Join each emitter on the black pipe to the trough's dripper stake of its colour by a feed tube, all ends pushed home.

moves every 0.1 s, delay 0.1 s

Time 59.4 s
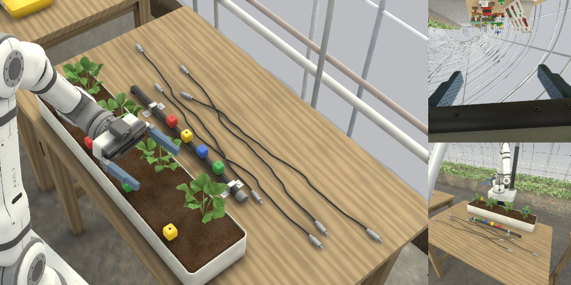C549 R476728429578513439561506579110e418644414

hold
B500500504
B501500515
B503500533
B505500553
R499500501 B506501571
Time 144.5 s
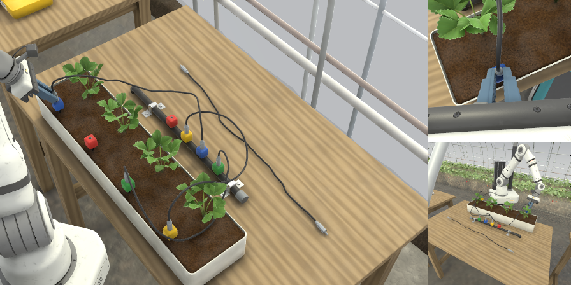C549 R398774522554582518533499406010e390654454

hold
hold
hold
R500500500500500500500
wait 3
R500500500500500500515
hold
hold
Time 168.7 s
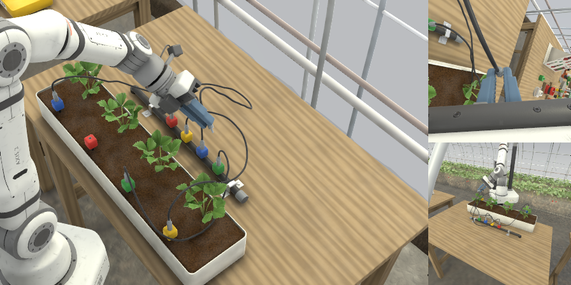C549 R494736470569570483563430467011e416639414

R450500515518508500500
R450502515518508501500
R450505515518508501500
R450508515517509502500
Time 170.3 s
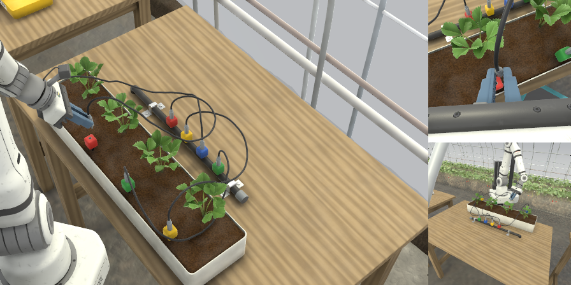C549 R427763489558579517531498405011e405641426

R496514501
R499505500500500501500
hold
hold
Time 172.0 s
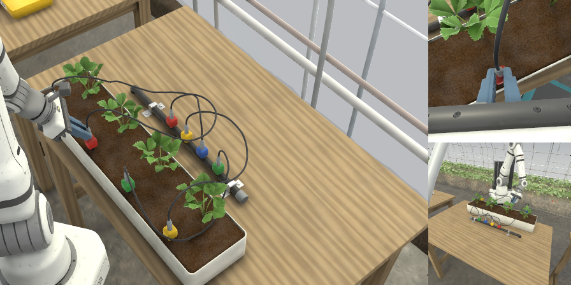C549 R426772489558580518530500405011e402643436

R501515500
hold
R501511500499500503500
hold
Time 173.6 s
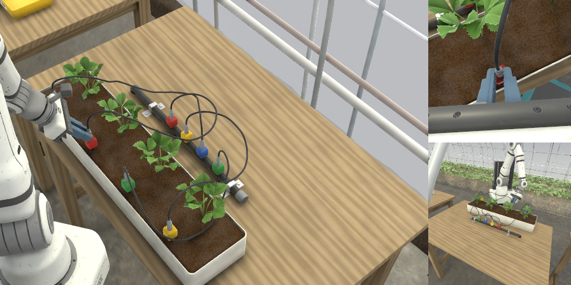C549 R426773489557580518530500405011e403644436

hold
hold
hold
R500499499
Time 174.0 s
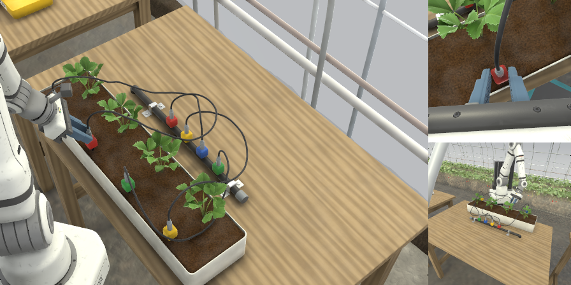C549 R426773489557580518530500405025e403644436

R495493497500500501500
R489485495499500503506
R483477490498500505500
R480471485498500506503
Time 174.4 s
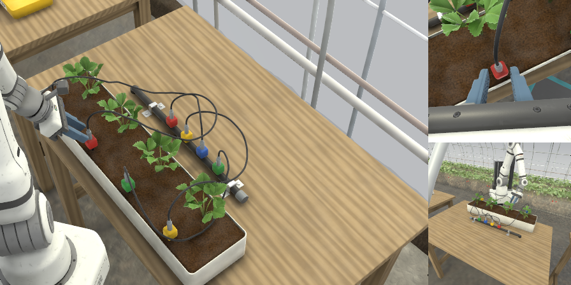C549 R421766486553583516530500405033e404641428

R479467479498500507500
R481465474497500508503
R485464471497500508500
R488465469497500508500
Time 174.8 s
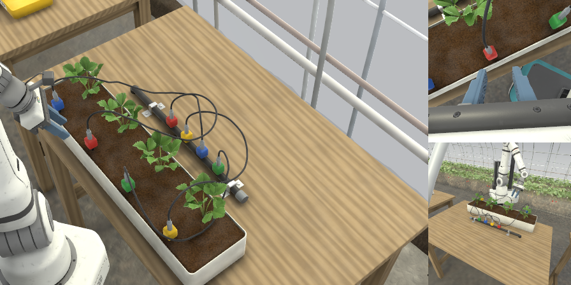C549 R413752476544589514530500405037e410638404

R491468469497501507500
R494472471498501505503
R496478476498500504500
R498484482499500503500
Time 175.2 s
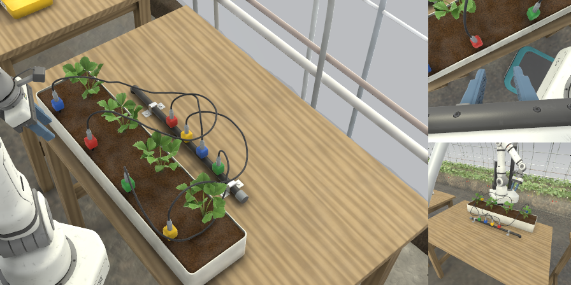C549 R411742466537592512530500405040e418640384

R499491490
R500496496
R500499500499500500500
hold
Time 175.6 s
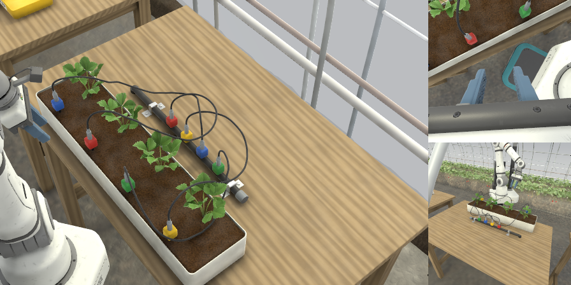C549 R410739463536593512530500405040e420641379

hold
hold
hold
hold
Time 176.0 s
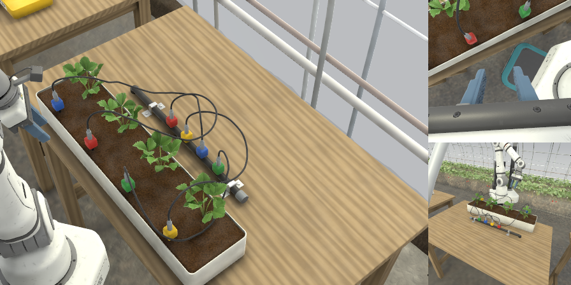C549 R410739463536593511530500405040e419641380

hold
hold
hold
hold
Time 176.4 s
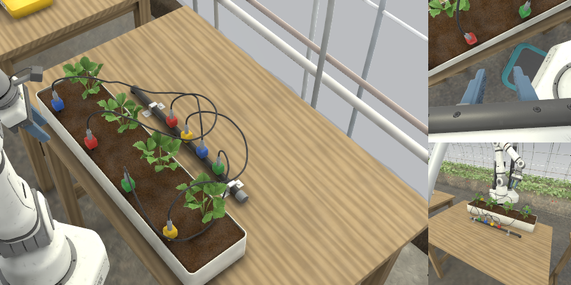C549 R410739463536593511530500405040e419641380

done
